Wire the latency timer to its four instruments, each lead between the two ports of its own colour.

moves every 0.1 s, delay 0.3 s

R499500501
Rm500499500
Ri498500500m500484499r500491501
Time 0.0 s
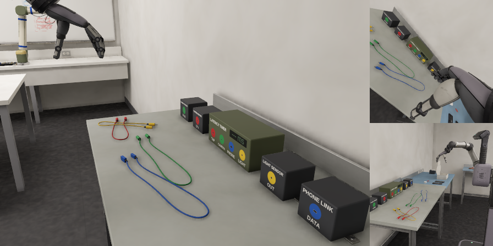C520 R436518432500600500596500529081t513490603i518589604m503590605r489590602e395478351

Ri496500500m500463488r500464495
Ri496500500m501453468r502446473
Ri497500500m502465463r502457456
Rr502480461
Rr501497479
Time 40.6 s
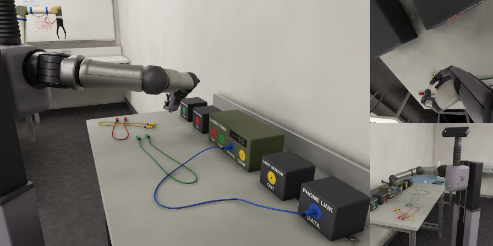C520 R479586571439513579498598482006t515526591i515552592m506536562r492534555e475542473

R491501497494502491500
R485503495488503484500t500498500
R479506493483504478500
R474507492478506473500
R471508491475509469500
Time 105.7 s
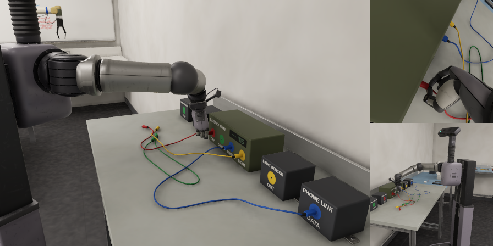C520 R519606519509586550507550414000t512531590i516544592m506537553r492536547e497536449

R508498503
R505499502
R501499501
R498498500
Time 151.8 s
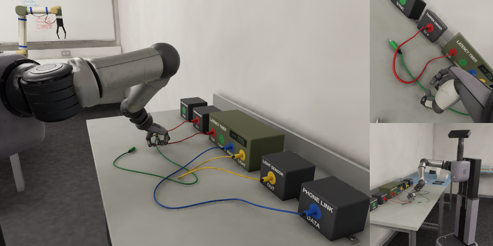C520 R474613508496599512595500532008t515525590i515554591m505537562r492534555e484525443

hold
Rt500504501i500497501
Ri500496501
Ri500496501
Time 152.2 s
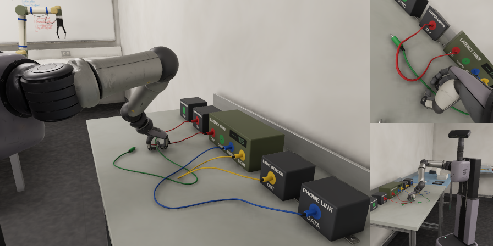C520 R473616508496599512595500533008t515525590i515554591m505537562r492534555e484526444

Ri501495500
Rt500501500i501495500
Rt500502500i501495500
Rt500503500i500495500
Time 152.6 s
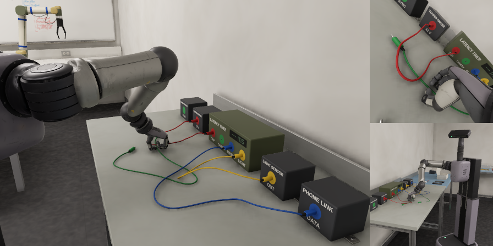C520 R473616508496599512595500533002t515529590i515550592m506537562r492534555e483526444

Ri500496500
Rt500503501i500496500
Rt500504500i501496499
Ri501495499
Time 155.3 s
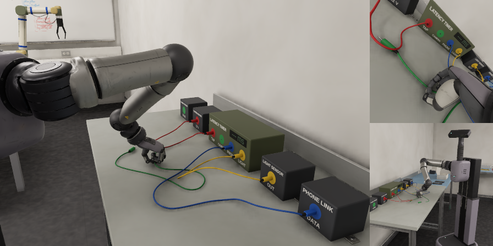C520 R473615475499599513600500505000t514532591i516543593m506537556r492535550e494523431

R500502481500502500500i501496497
R500501487t500501498i500500498m500500501r500500501
Rt500495500i499507499m500500504r500499504
Rt500492500i499511499m500500504r500499505
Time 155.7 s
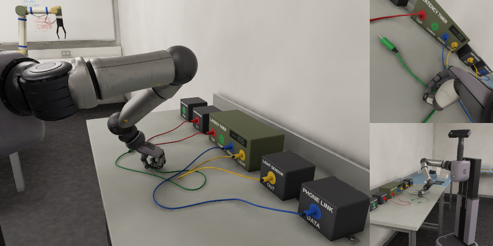C520 R474616468499599512600501502000t514532591i516543593m506537556r492535550e496524427

Rt500491500i499510500m499501503
Rt500493500m500500502r500500502
Rt500495500m500499502r500500501
Rt500498500m500500501
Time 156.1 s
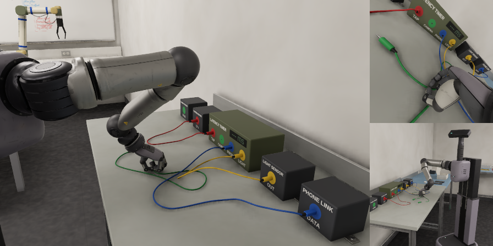C520 R474616465499599512600500501004t514527590i515551591m506537560r492534554e496524426

R499498500t500501500m500500501
R499490500t499500500
R499482502t500503499i500497499r500500499
R499474508502499500500t500501500i499500500r500500501
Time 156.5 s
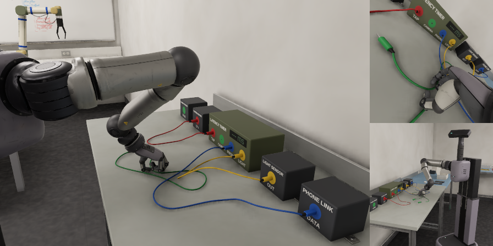C520 R474616465499599512600500501011t514522590i515555591m505537562r492534555e496524426

R499471516505498500500i500501500r500500501
R499473530509496500500
R499478542512495500500
R499482550514494500500e495497508
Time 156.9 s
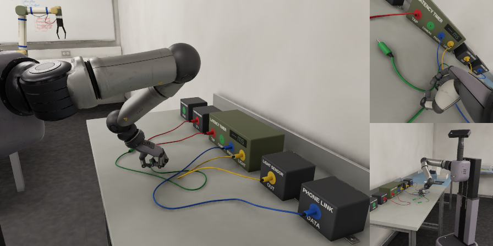C520 R474611467499599513600501502009t514524590i515554591m505537562r492534555e497520424

R499485551514494501500e495500508
R499487544512495501500
R499490533510496501500
R499493520
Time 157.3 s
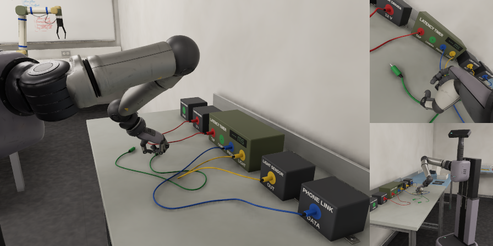C520 R474603480498597526600500507010t514524590i515556591m505537562r492534556e496518426

hold
hold
hold
hold
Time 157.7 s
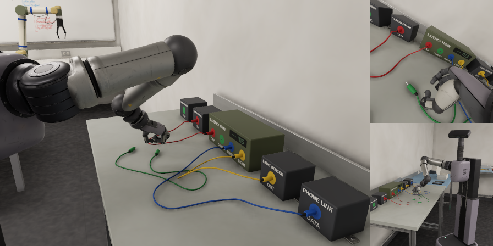C520 R474601491496593535599500511010t514524590i515556591m505537562r492534556e495518428

R499505501500503500500
R498510502500506500500
R497518503500511500500
R496523504500514499500r500500499
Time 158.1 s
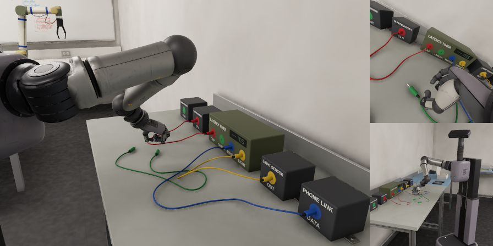C520 R474601491496593536599500511010t514524590i515556591m505537562r492534556e495518428

R496524504500513499500
R497521503500510499500
R498518501500506500500
R499516500
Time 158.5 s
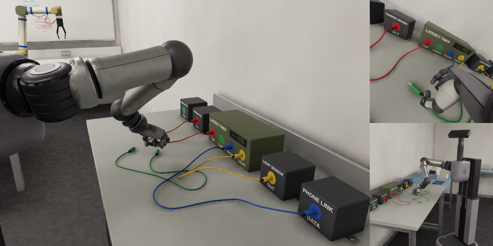C520 R474607493501593536600500498010t514524590i515556591m505537562r492534555e491523434

R499515500
R499513500t500504500i500496500
R499509500
Rt500504500i500495500
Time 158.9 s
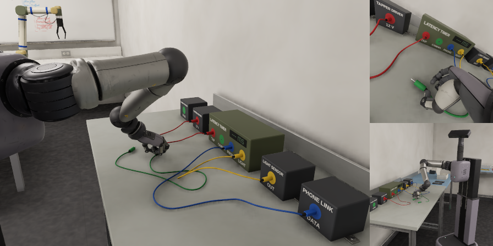C520 R473613493503593536600500493010t514524590i515556591m505537562r492534555e489527437

Ri500495500
Ri500495500
Rt500501500i500495500
Rt500496500i500495500
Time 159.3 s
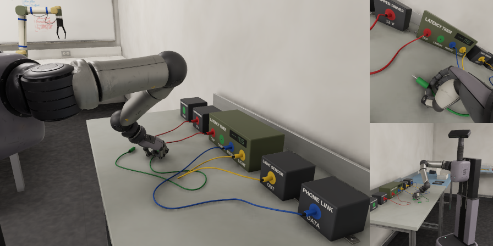C520 R473616493503593536600500493003t514528590i515550591m505537562r492534555e489528438

Rt500496500i500495500
Rt500502499i500499499
Rt501508498i501496497m500500498r500500499
Rt501512496i501493495m500500497r500500497
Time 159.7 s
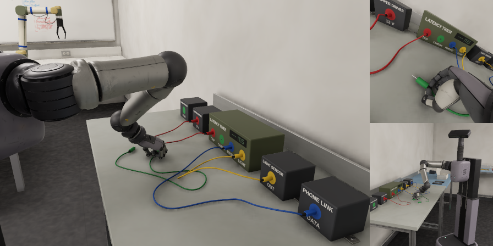C520 R473616493502593536600500493002t514526590i516545592m505537562r492534555e489528438

Rt502511495i502492495
R499498500i502491495m500500497
R499492500t502510495r500500498
R500484500t501510495m500500497r500500498
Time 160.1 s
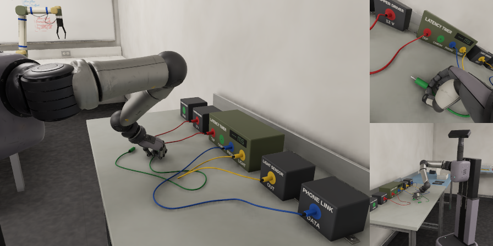C520 R473616493502593536600500493000t514530590i516544591m506537560r492534553e489528438

R501476500t501511495r500500498
R504470500500501500500m500500497r500500498e507485488
R510463500500504501500
R517459501499508503500i502490494m500500498r500501498
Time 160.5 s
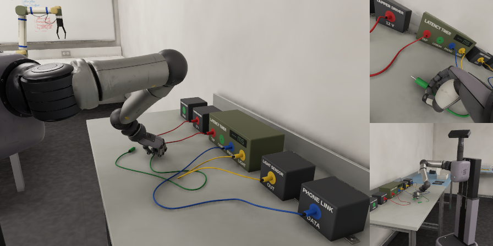C520 R474612493503593536600500493000t514530590i516544591m506537557r492534551e490526437

R523466502499517507500
R526478502499524511500m500501498
R527489502500530514500
R527494502501533514500t502511494r500501499
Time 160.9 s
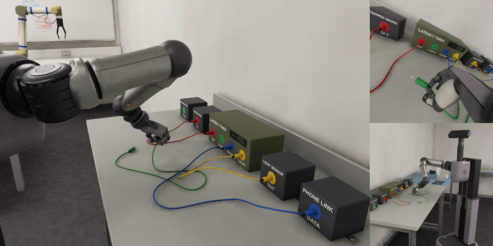C520 R479600493503594535599503485000t514530590i516544591m506537554r492535548e493520431

R528497502502534514500
R527498502503534514500
R527498501505534514500
R527497501507534513500
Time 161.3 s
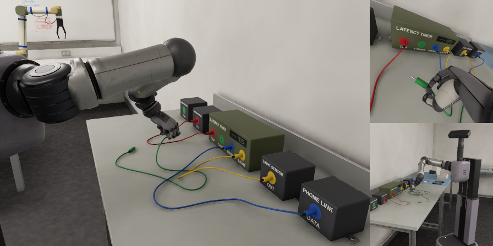C520 R488597494500594535586518452000t514530590i516544591m506538553r492536547e494520429

R527498501509535512500
R527498501510535511500
R527501502511533510500
R527505502511530508500
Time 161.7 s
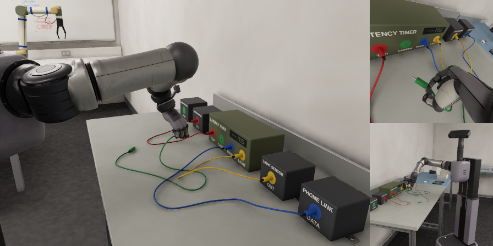C520 R497597495501591541558533426000t514530590i516544591m506538553r492536547e496523427

R527513504508523506500
R526519506506515503500
R523523507503508501500
R520522507
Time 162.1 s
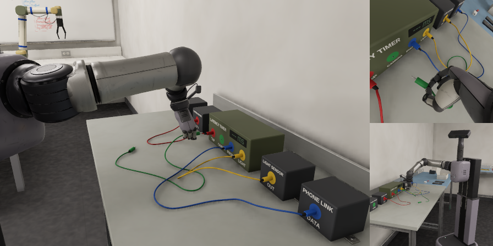C520 R506598496508586550526547416000t514530590i516544591m506538553r492536547e497526424

R516515506
R513508505
R508502503
R504500501
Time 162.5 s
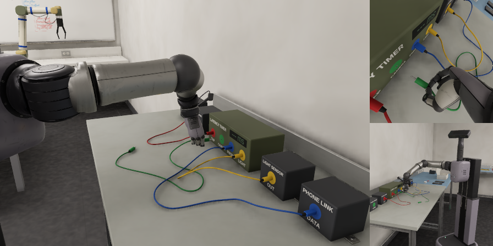C520 R514606498510585552519549415000t514530590i516544591m506538553r492536547e496530427

hold
hold
hold
hold
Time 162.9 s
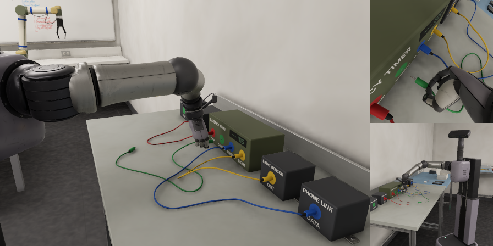C520 R516606499510585552519549415000t514530590i516544591m506538553r492536547e496531428

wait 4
R499498499
hold
hold
hold
R504498501
R508498502501499499500
R511498503
R511498503501499498500
R510498503
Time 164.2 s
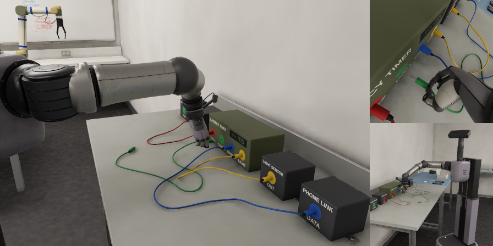C520 R517606499510585552520550415000t514530590i516544591m506538553r492536547e496531428

R508498503500499499500
R507499502
R506499502
R504499501
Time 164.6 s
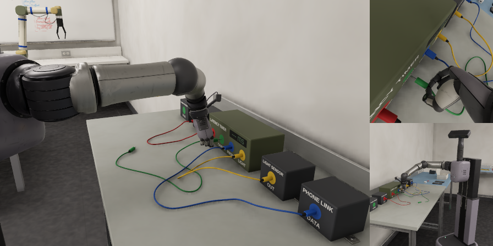C520 R521606500511584553521550416000t514530590i516544591m506538553r492536547e495531429

hold
hold
hold
R503499502
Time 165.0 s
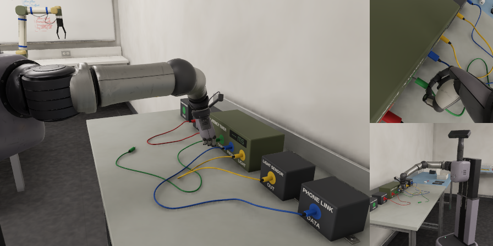C520 R522606501511584553522550416000t514530590i516544591m506538553r492536547e495532430

R506499502500501501500
R508499503
R508499503
R509498504
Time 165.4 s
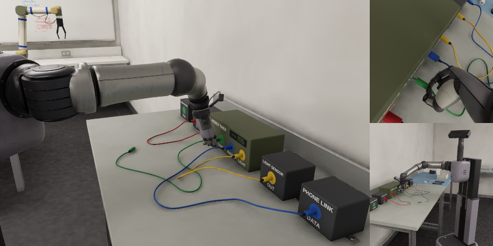C520 R523606501511584553521550416000t514530590i516544591m506538553r492536547e494532431

R510498504500500500500
R512499504
R511500504
R511498503
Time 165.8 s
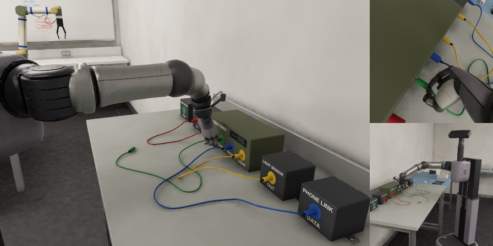C520 R525606502510585552520550416000t513531590i516544591m506538553r492536547e493533432

R510499503
R507499502
R503499500
R500499499
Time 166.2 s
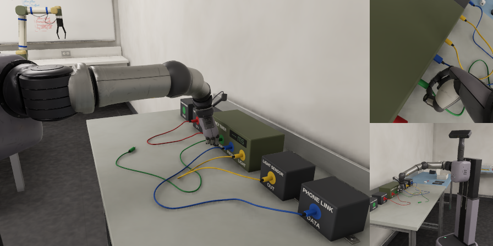C520 R525606502509585552521549416000t513531590i516545591m506538553r492536547e493534433

R497499498
hold
hold
hold
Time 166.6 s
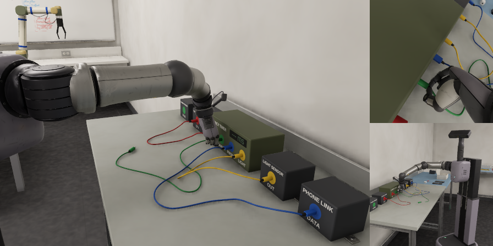C520 R525606502510585552520550416000t513531590i516544591m506538553r492536547e493533432

Rt501508496i501493496r500501499
Rt501505498i500495498
Ri501495498
R498499499
Rt501506497i501495497
hold
Ri501496497m500500501r500499501
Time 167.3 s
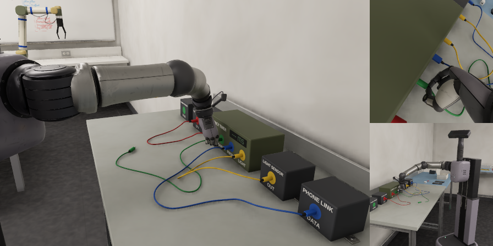C520 R525606502510585552520550416000t514530591i516544592m506538553r492537546e494533432

Rt501502498i500501499m500500502r500499504
Rt501497499i499507500m500499507r500499506
Rt500496500i499509500m500500506r500498507
Rt500496500i499508500m499500505r500498506
Ri499504500m499499504
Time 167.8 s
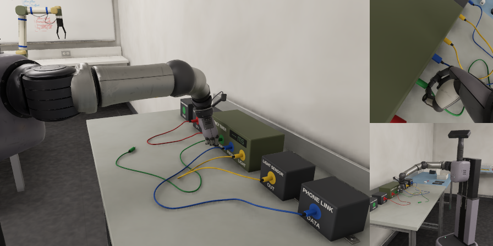C520 R524606502510585552520550416000t515529590i516546591m506537555r492535550e494533432

Rm500499503
hold
R499494497
R499488493
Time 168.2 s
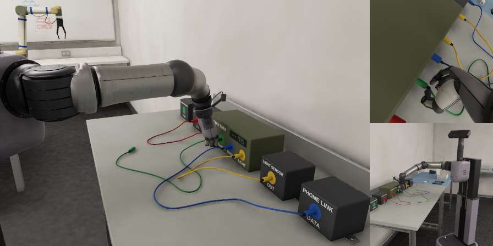C520 R524606502510585552520550416007t515526590i515553591m505536562r492533556e494533432

R496479490
R490471488
R480464489
R469460490499498500500e508479482
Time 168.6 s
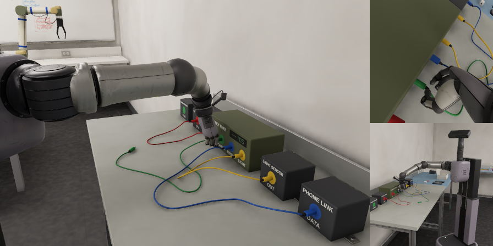C520 R524603500510585552520550416007t515525590i515553591m505536562r492533556e495531429

R457465493496494498500t500498500i500502500e504481487
R446477495493487496500e500486497
R437491497490481494500
R431503498488476492500
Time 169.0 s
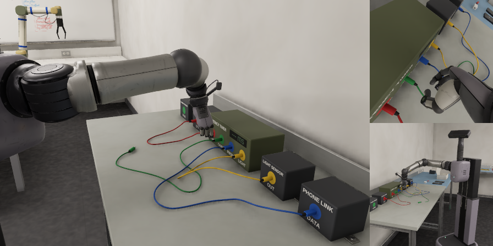C520 R516592497509585552522549416008t515525590i515554592m505536562r492533556e498524423

R428509499488473490500
R427512499489472488500
R426513499490471487500
R426513499491472487500
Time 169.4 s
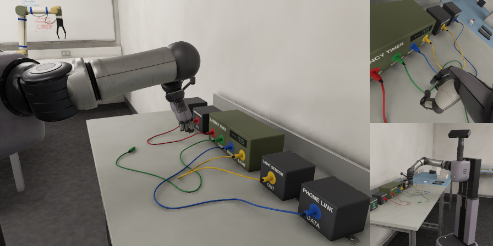C520 R495591496505590543546536419010t515524590i515555592m505537562r492533556e495521428

R426513498492472486500
R427513498493473486500e462503541
R432513498495475486500e461506538
R440511498497478488500e461508534
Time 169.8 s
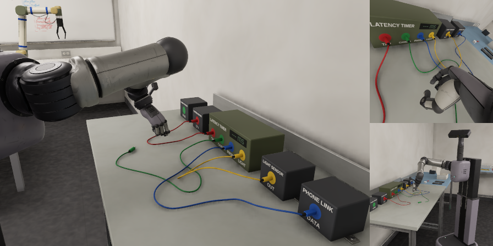C520 R471595496507593535574519435010t515524590i515555592m505537562r492533556e487520439

R451509498498482490500e466507527
R464506499499487493500
R477504499499492495500
R488502499
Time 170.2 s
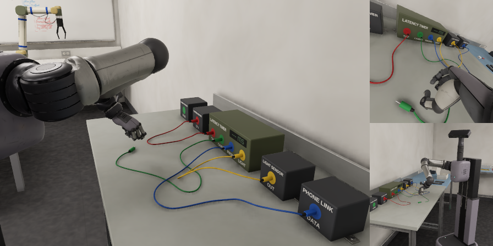C520 R452599495512594533590504456010t515524590i515555592m505537562r492533556e475522451

R495500499500498499500
R498500500
hold
R499499500
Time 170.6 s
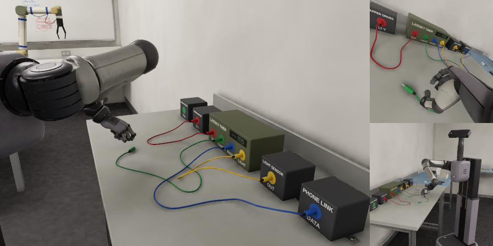C520 R446600495513594533593500462010t515524590i515555592m505537562r492533556e470522454

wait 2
R501505502
R502512506500501500500
R503521509
R503525511
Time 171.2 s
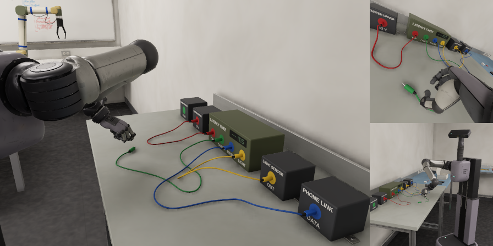C520 R446601495513593533593500463010t515524590i515555592m505537562r492533556e470523454

R503524509500501500500
R502520506
R501516503
R500515501
